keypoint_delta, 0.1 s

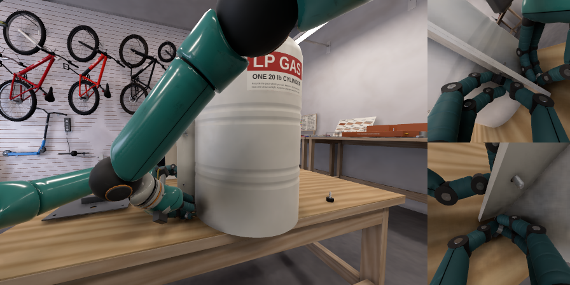R -79 216 391, 32 64 70, 92 -37 -8, 0, tips 0 -9 145, 12 5 146, -12 10 147. L -97 151 439, 98 11 -13, -16 86 -48, 3, tips 0 14 145, 12 -17 146, -12 4 142. Base. Head 6 3. Camera 855, 0 5 100, 100 0 0

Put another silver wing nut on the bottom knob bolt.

R499498498t500503499i500500500m500494498 L500500500501496502499504497t500488496i500518492m500501500 B500500500
